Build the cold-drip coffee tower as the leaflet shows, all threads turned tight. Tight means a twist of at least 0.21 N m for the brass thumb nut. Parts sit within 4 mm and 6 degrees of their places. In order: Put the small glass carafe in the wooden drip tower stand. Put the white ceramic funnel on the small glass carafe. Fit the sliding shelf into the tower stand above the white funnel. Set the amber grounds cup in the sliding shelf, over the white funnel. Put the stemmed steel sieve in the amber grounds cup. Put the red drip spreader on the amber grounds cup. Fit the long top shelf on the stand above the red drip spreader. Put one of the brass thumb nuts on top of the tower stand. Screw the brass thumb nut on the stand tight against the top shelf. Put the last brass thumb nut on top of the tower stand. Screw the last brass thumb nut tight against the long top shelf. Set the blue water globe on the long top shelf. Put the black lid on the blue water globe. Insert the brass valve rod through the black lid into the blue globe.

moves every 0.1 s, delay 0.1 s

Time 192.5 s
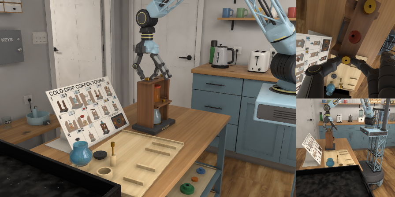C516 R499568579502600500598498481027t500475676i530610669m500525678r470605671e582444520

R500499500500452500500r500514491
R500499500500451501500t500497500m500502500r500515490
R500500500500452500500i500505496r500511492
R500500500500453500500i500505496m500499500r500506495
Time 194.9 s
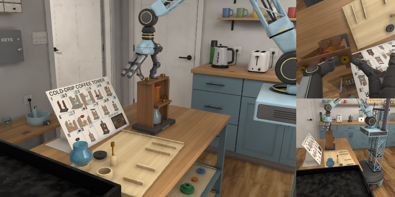C516 R499568579499600499427499432036t500469676i530625657m500528678r470622659e596439556

R501500500500454500500
R500500501500454500500
R500500500500454500500
R500500500499454500500
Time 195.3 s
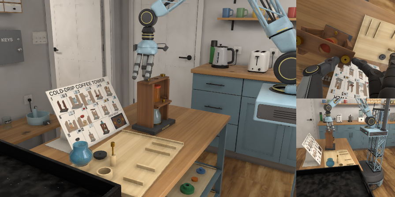C516 R499568579500600499486499401036t500469676i530625657m500528678r470622659e598440562

R501500500500454500500
R500500501500454500500
R500500500500453500500
R500501500500453500500
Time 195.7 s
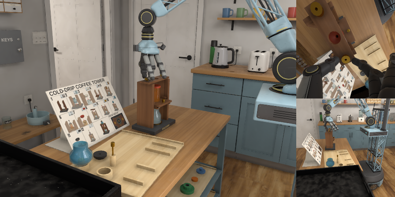C516 R499568579500600499544499410036t500469676i530625657m500528678r470622659e599442569

R500501500500455500500
R500501500499460500500e502504512
R500501500499467500500
R500500500500478500500e503505513
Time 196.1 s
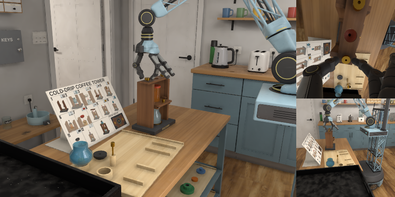C516 R499568579502600499593498464036t500469676i530625657m500528678r470622659e600444575

R500500500500490501500
hold
hold
hold
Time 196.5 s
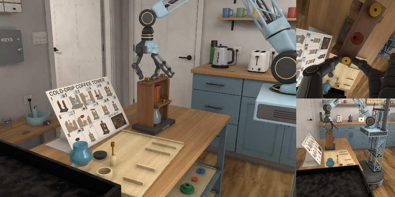C516 R499568579501600499599499484036t500469676i530625657m500528678r470622659e601445579

hold
R501500501500501500500t500502500m500498500r500503497
R501500501500503500500t500505500m500495500
R501500501500505499500
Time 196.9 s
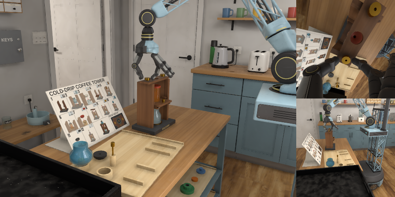C516 R499568579501600499599499483036t500469676i530625657m500528678r470622660e601445578

R501500501500506499500t500505500m500495500
R500500500500509500500t500505500m500495500
R500500500500514500500t500505500m500499500
R500500500500522500500t500505500
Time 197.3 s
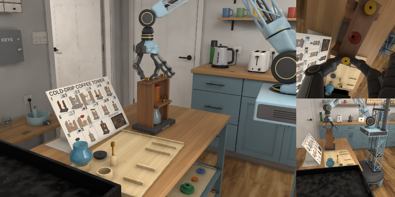C516 R499568579502600499596498474026t500475676i530625657m500524678r470621660e600445578

R500500500500530500500t500502500m500496499r500503497
R500500500500539500500t500503498i500495504m500491497r500500499
R500500500500545500500i500493506r500497502
R500500500500547500500t500504498i500493506r500497503
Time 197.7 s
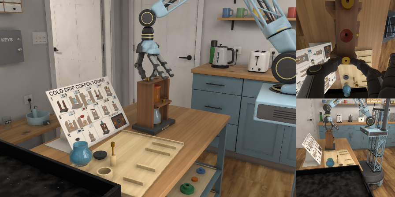C516 R499568579501600498582498443024t500477676i530624657m500524679r470621661e600443573

R500500500500547500500i500492506m500492498r500498501
R499499500500547500500i500492506r500499500
R499499500500546499500i500493505r500499501
R499500500500546499500i500493504r500494504
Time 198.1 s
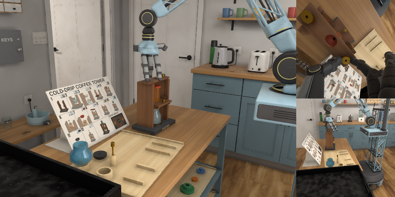C516 R500568579500600498518498402023t500477675i530614665m500523678r470614665e599441566

R499500501500546500500
R499500501500546500500i500496502r500499500
R499500501500546500500
R499500501500546500500
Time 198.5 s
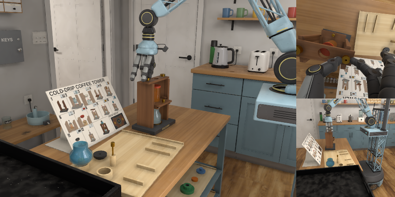C516 R500568579499600498452498412023t500477675i530607670m500523678r470605672e597439560

R499500500501546500500i500498501
R499500500501547500500
R499500501500547500500
R499500501500546500500
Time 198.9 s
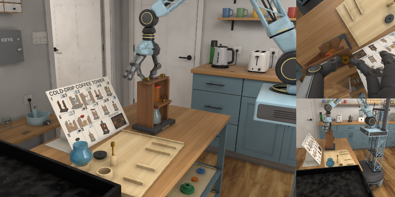C516 R499568579498600500407498462023t500476676i530606670m500522678r470607671e596438553

R499500500500546500500
R499500499500546500500
R499501499500546500500
R499501499500546500500
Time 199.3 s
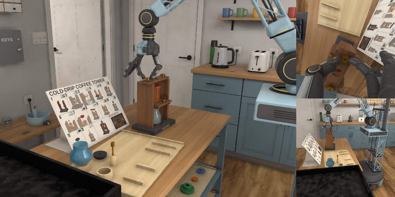C516 R499568580499600501404498529022t500475676i530605671m500520678r470608670e594438548

R499500499500546500500
R498501500500546500500
R498501500500546500500
R498501500500547500500m500497499
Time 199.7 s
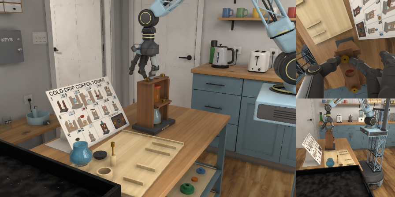C516 R500568579500600501444499583022t500474676i530605671m500520678r470608670e592439542

R498501500500547500500
R498501501500546500500
R498501501500546500500
R498501501501546500500
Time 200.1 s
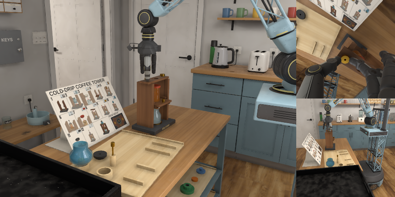C516 R500568579501600501509499600023t500475676i530605671m500521678r470608670e589439537

R499501501501546500500
R500501501500547500500
R500501501500548500500
R500501501500548499500
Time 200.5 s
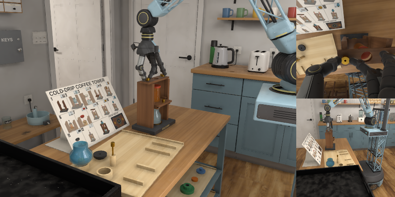C516 R499568579501600501570499571022t500476676i530605671m500521678r470608670e587441531

R500501501500548499500
R500501501500548499500
R500501501500544500500m500494498
R500502500500538500500
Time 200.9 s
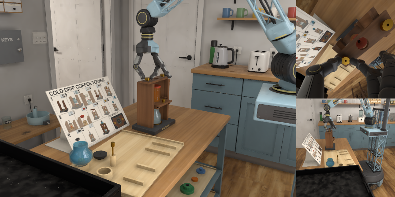C516 R499568579502600500598499517022t500477675i530605671m500522678r470608670e584443525

R500501500500532500500
R500501500500528499500e492507485
R500501500500519499500
hold
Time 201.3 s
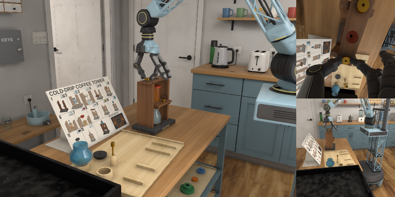C516 R500568579501600499591499459022t500478675i530605671m500523678r470608670e581445519

R500501500500501500500
hold
Rr500506496
R499501500500499500500t500501500m500497499r500503498
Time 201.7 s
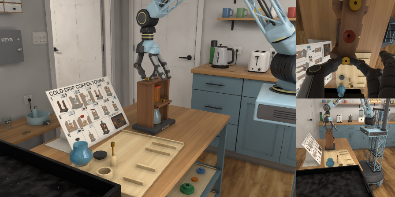C516 R500568579501600499588498453022t500478675i530605671m500523678r470608670e581445518

R499501500500498500500t500499500m500501500r500499500
R500501500500494500500r500497502
R500501500500491500500r500497502
R500500500500483500500t500498500m500501500r500500501
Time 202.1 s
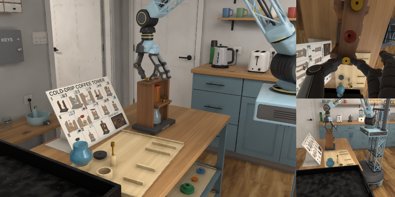C516 R499568579501600499590498456024t500477675i530605671m500524678r470608670e581445518

R500499500500473500500t500497500m500502500
R500499500500463500500t500494500i500504498m500505500r500503498
R500499500500456501500t500494500i500511493r500509494
R500499500500453501500i500515490m500502500r500507495
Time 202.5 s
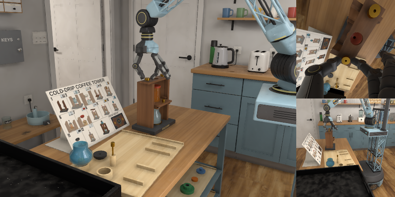C516 R499568579502600500600498492029t500474675i530606670m500526678r470607671e582444522

R501499501500452500500i500513491r500511491
R501500501500452500500i500509493r500509493
R500500500500452500500i500505496r500509492
R500499500500453500500r500506495
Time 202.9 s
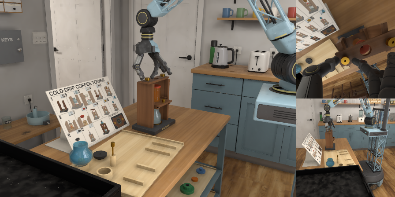C516 R499568579502600501581498558036t500470675i530622660m500529678r470618662e586441529

R500499500500454500500i500502498
R500500500500454500500
R500500500500454500500
R500500500499454500500i500503497
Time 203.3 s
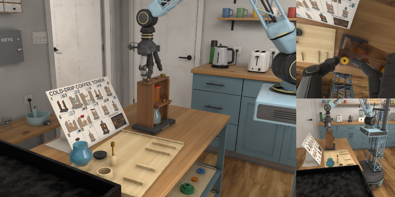C516 R499568580501600502534498594036t500470675i530624658m500529678r470625657e588440534

R500500500499454500500
R500500500500454500500
R501499500500454501500
R500500499500454501500
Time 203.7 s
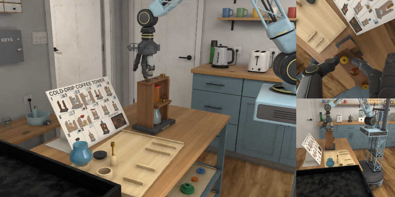C516 R499568579500600502459498591036t500470675i530622660m500529678r470625657e591439540

R500500500500454500500
R500500500500454500500
R500499500500455500500
R501499500500456500500
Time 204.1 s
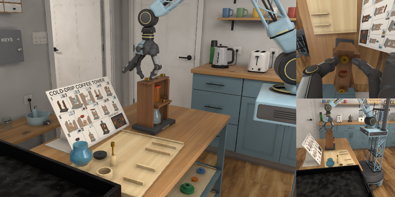C516 R499568579499600501410498545036t500470675i530622659m500529678r470625657e593438546

R500500500500456500500
R500500500500456500500
R500500500499456500500
R501500500500455500500
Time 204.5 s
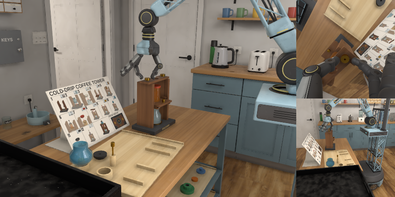C516 R499568579498600501402498481036t500470675i530622659m500529678r470625657e595438551

R500500500500454500500
R500500500500454500500e502501511
R500500500500454500500
R500500500500454500500
